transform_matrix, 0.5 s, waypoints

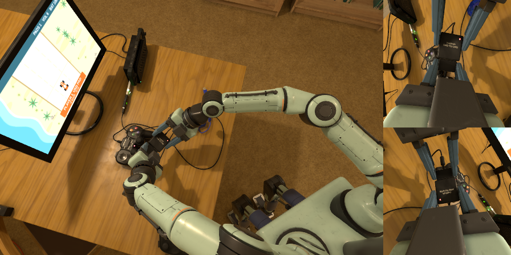R 439 321 114, 12 76 -64, 81 30 50, 53. L 417 381 112, 57 -29 -76, -81 -31 -49, 43. Camera 168 379 893, 31 -20 -93, -50 -87 2
right matrix: -0.569 0.814 0.116 0.439 0.583 0.299 0.756 0.321 0.580 0.498 -0.645 0.114; gripper: 0.053
left matrix: 0.087 -0.814 0.574 0.417 -0.905 -0.305 -0.295 0.381 0.415 -0.494 -0.764 0.112; gripper: 0.043

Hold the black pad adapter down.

right matrix: -0.568 0.815 0.118 0.439 0.584 0.298 0.755 0.321 0.580 0.498 -0.645 0.114; gripper: 0.043
left matrix: 0.082 -0.813 0.577 0.410 -0.909 -0.298 -0.292 0.400 0.409 -0.500 -0.763 0.112; gripper: 0.033
